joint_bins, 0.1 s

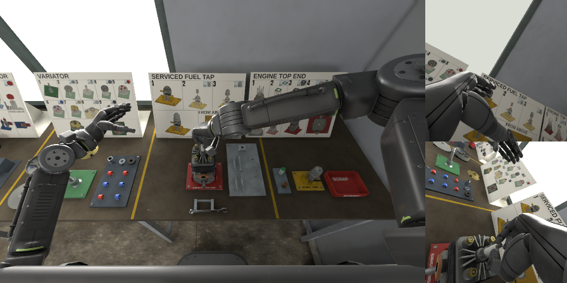R joints 98 26 -114 114 55 -42 57, 455 32 213, 0 0 -100, 64 76 0, 0, tips 14 30 90, 15 48 93, 5 37 60, -8 34 54, -18 33 48. L joints -7 34 14 117 84 -37 32, 504 256 298, 38 -90 -22, -92 -35 -17, 81, tips 13 10 103, 18 -89 104, 3 -89 105, -11 -90 102, -24 -88 86. Torso joints 811. Base. Head 0 53. Camera 128 1 673, 60 0 -80, 0 -100 0

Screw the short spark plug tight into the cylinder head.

128 128 128 128 128 128 128 3 127 124 129 127 133 129 128 128 128 128 128 128 128 128 128 128 128 128 128 128 128 128 255 128 128 128 128 128 128 128 128 128 128 128 128 128 128 128 128 128 128 128 128 128
